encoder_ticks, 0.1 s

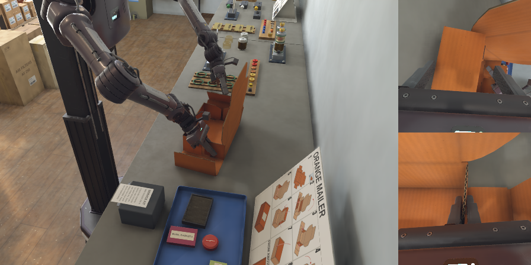R joints 61 34 -117 89 -7 -53 117, 517 -142 33, 67 -6 -74, -4 -100 4, 8. L joints 57 57 -100 92 -7 9 129, 516 146 114, 43 -67 -61, 2 -66 75, 106. Torso joints 945. Base. Camera 656 -1055 851, -17 77 -62, 98 22 1
2740,2437,717,3059,1973,1441,3384,8,2692,2699,914,3093,1973,2149,3512,106,945,0,0,2048

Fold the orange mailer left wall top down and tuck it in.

2744,2420,683,3049,2025,1478,3364,7,2662,2653,915,3041,2028,2209,3523,72,943,0,0,2048
